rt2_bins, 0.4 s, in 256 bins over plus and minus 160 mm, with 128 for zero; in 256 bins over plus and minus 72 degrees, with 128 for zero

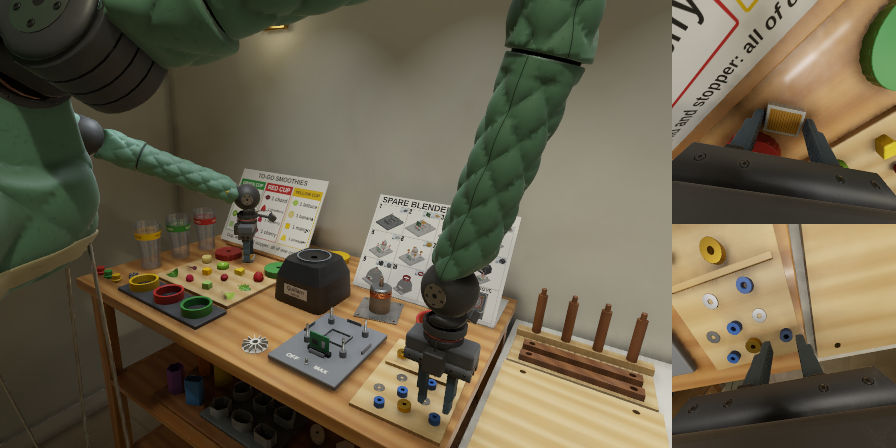R 268 -683 54, 0 0 -100, -31 -95 0, 33. L 842 -28 21, 0 0 -100, -95 -31 0, 55. Base. Camera -314 -654 524, 93 25 -28, 27 -96 3

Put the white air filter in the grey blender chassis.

0 128 128 128 128 128 128 178 128 128 138 128 128 128 149 128 128 128
